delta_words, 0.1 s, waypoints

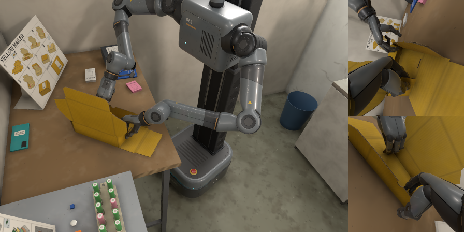R -285 883 908, -23 97 10, -25 4 -97, 53, tips 17 13 124, 27 80 125, 6 86 125, -13 40 67. L -171 911 742, -40 86 -33, 76 11 -64, 0, tips 15 -41 122, 24 -54 125, 6 -53 124, -13 -53 121. Base. Camera 1743, 4 72 69, 100 -5 0

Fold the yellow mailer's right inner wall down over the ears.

R right 6 down 1 away 4 ccw 2 open 1t500499500i501500500m500500500r500500500 L right 1 down 10 near 1 tipaway 1 tipright 2t506475488i499518492m500507497r500502499 B500500500
